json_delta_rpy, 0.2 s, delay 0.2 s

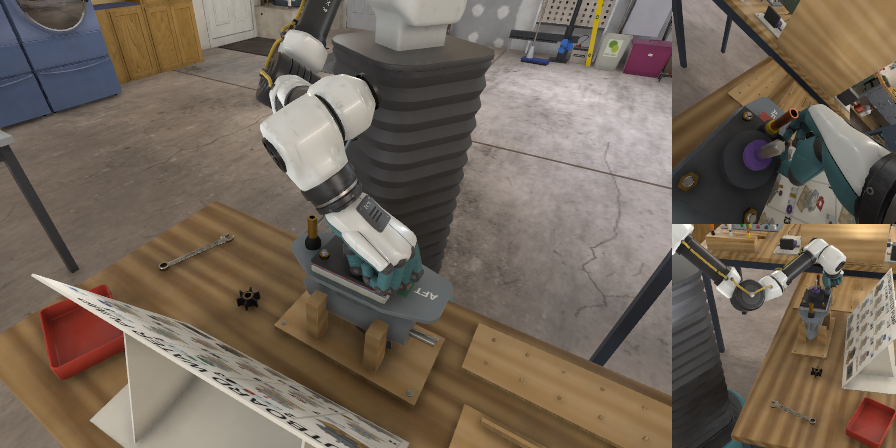R 509 -400 194, 0 0 -100, 78 62 0, 2, tips 17 35 107, 18 61 109, 6 43 74, -10 40 66, -21 39 60. Base. Camera 797 -609 562, -71 35 -61, 44 90 1

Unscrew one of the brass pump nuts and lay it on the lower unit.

{"arm": {"position": {"x": 0.8, "y": 0.5, "z": -0.2}, "rotation": {"roll": 0.0, "pitch": 0.0, "yaw": 17.7}, "grip": 0.00, "thumb": {"thumb_x": 0.5, "thumb_y": 8.6, "thumb_z": -4.5}, "index": {"index_x": 0.8, "index_y": -7.4, "index_z": -4.7}, "middle": {"middle_x": 0.0, "middle_y": 0.0, "middle_z": -1.0}, "ring": {"ring_x": 0.0, "ring_y": 0.0, "ring_z": -0.9}, "little": {"little_x": 0.5, "little_y": 0.0, "little_z": -1.0}}}
